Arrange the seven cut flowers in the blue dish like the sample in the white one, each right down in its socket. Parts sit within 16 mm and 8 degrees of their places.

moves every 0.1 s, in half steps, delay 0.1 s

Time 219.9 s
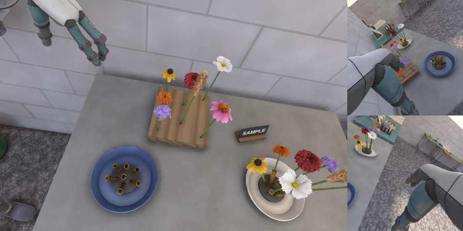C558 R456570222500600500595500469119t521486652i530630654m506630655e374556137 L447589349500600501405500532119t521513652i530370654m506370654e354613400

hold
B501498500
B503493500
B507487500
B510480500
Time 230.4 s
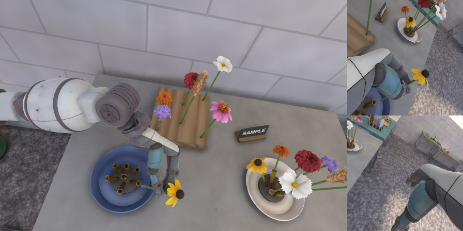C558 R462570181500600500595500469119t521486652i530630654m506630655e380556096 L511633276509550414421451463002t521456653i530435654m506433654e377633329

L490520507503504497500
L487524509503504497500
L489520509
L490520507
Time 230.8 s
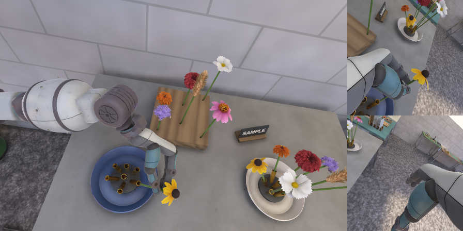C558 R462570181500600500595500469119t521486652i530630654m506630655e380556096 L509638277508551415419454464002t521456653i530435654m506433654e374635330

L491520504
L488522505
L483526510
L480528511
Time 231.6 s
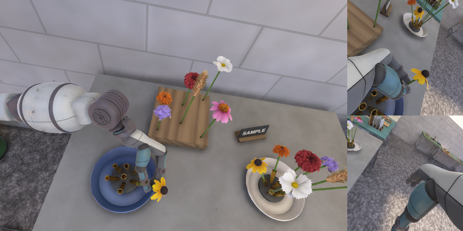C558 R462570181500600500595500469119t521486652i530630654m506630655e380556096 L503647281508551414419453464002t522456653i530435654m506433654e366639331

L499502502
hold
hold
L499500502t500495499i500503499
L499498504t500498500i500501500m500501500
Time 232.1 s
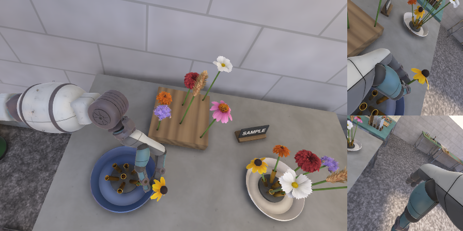C558 R462571181500600500595500469119t521486652i530630654m506630655e380556096 L503648281508551414419453464002t522456653i530435655m506433654e366639332

L498496508t500501500i500499500m500499500
L497492516
L494486527501500498500t500501500i500499500m500499500
L489482538501498496500t500501500i500499500m500498500
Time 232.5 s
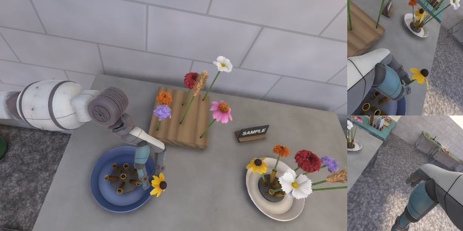C558 R462571181500600500595500469119t521486652i530630654m506630655e380556096 L502646284508551415419454464004t522458653i530434655m506432654e365638333

L467486557504488493500t500503500i500496500m500496500
L447494576506478485500t500506500i500489500m500491500
L435502587507472481500t500509500i500486500m500489500
L435508594506470479500t500511500i500486500m500488501
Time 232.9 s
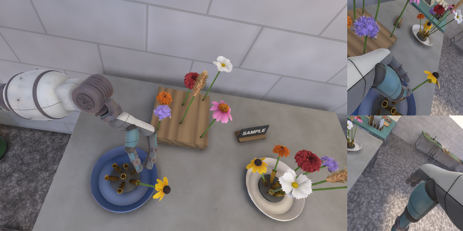C558 R462571181500600500595500469119t521486652i530630654m506630655e380556096 L495644297522553418420461454015t522462653i530427655m506426654e354639338

L443512596505470476500t500509500i500490500m500490501
L452516601503470474500t500505500m500494500
L466518605500472473500t500501500
L477518608498474472500t500499500
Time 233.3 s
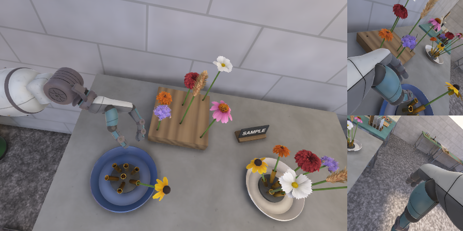C558 R462570181500600500595500469119t521486652i530630654m506630655e380556096 L485646318548550427427477436036t522471653i530415655m506415655e331647337

L491516610496476472500
L501516611496476472500
L514514610494478471500
L526512605492480471500
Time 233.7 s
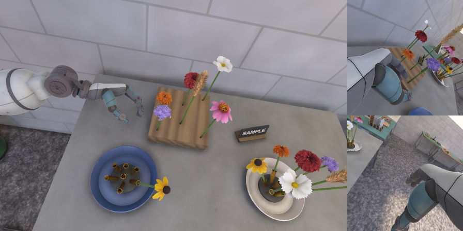C558 R462570181500600500595500469119t521486652i530630654m506630655e380556096 L485648345570533437436490424036t522470653i530414655m506414654e321652331

L539508595492482471500
L547506582493482473500
L546502557495486482500
L539500532497490489500
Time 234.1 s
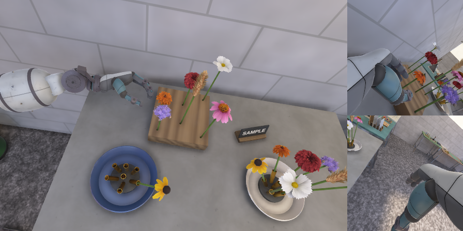C558 R462570181500600500595500469119t521486652i530630654m506630655e380556096 L493648361580518443443497418036t522470653i530414655m506414654e326650333

L528498512500492494500
L517500505
L508500500501498498500
hold
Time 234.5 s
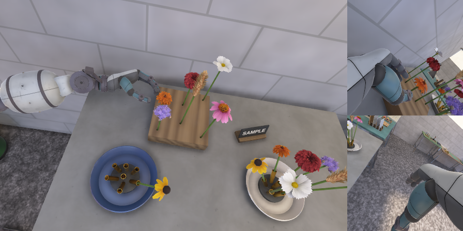C558 R462570181500600500595500469119t521486652i530630654m506630655e380556096 L498648364583514446446499416036t522470653i530414655m506414654e332650332

hold
hold
L510502493t500498500i500502500m500501500
L521504483498500501500t500494500i500505500m500505500
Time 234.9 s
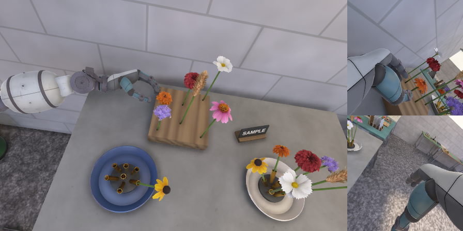C558 R462570181500600500595500469119t521486652i530630654m506630655e380556096 L499648364583514446446499416035t522470653i530415655m506414654e333650332

L531506478
L536506475t500495500i500505500m500505500
L534506476t499495500i500505500m500505500
L528506481i500505500m500505500
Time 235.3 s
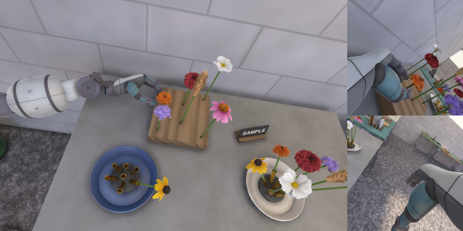C558 R462570181500600500595500469119t521486652i530630654m506630655e380556096 L505649359583513446446498416024t522464653i530420655m506420654e337651329

L518504489t500495500i500505500m500505500
L510502493499500502500t500495500i500505500m500505500
Lt500495500i500505500m500505500
Lt500495500i500506500m500505500
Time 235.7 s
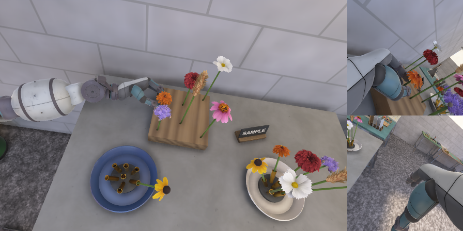C558 R462570181500600500595500469119t521486652i530630654m506630655e380556096 L509650357583514446446497416010t521457653i530427655m506427654e342651327

Lt500495500i500506500m500505500
Lt500495500i500506500m500505500
Lt500499500i500504500m500505500
Lt500496498i500503498m500501499
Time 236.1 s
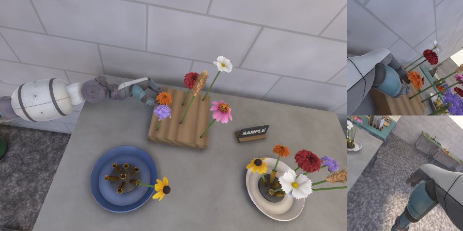C558 R462570181500600500595500469119t521486652i530630654m506630655e380556096 L509650357583514446446498416003t521455654i530432656m506431655e342651327

L500498500t501492497i499504498
L502490501
L502478501i500504499m500502499
L502458499i500505498m500503499
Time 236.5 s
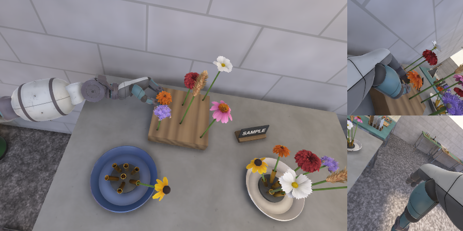C558 R462570181500600500595500469119t521486652i530630654m506630655e380556096 L509648357583514446446497416002t521454653i530432655m506431654e342651326

L502440499
L501424498
L495414496502502499500
L474412488508508500500
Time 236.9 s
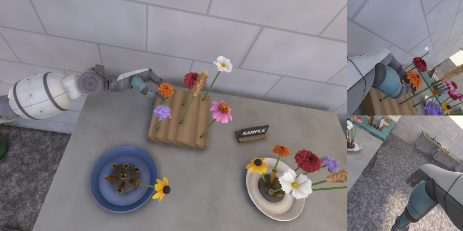C558 R462570181500600500595500469119t521486652i530630654m506630655e380556096 L509633356583514446446498416002t521454653i530432655m506431654e345652324

L455418477513512499500
L442430456519516499500
L438444434523520498500
L441464414525522499500
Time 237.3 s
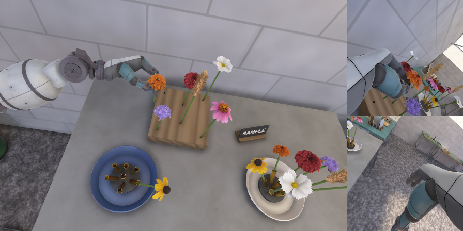C558 R462570182500600500595500469119t521486652i530630654m506630655e380556096 L497618348577522440437509423001t521454653i530432654m506431654e336650331

L450482400525522501500
L458494392523520500500
L465502390521518500500
L470512387519518499500
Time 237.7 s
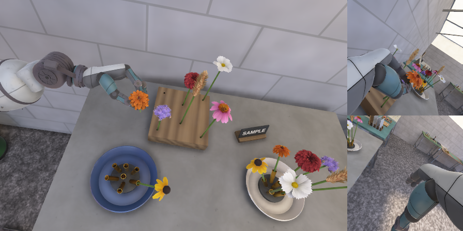C558 R462570181500600500595500469119t521486652i530630654m506630655e380556096 L488616325569533436428521434001t521454653i530433654m506431654e326651332

L474518386519518499500
L478522388518516501500
L480524388516514501500
L483526387515512500500
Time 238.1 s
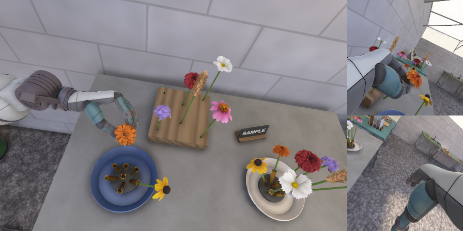C558 R462570181500600500595500469119t521486652i530630654m506630655e380556096 L483620305563541434422528444001t521454653i530433654m506431654e324653329

L485530387514512502500
L486532390514512502500
L487534392514512502500
L488540397512512503500
